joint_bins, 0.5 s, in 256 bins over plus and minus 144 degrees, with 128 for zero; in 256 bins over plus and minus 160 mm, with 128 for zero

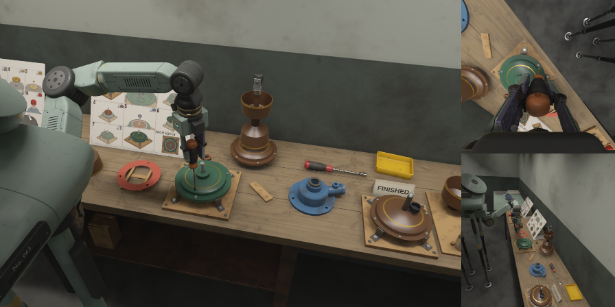R joints -24 116 68 111 57 99 -145, 529 -251 254, 0 0 -100, -77 64 0, 30. Torso joints 595. Base. Camera -224 -529 934, 74 16 -65, 22 -98 1

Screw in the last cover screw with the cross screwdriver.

127 129 130 129 128 125 111 46 127 128 128 128
